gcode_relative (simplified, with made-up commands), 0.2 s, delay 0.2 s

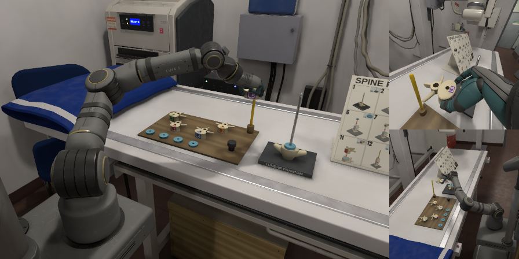R 582 -224 212, 61 7 -79, 12 -99 0, 29, tips 13 11 104, 12 67 105, 5 38 53. Base. Camera -239 -436 515, 78 41 -47, 47 -88 1

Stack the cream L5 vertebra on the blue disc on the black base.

G91 G1 X-8.6 Y-39.5 Z23.0 A0.4 B-0.4 C-0.7 S14.1
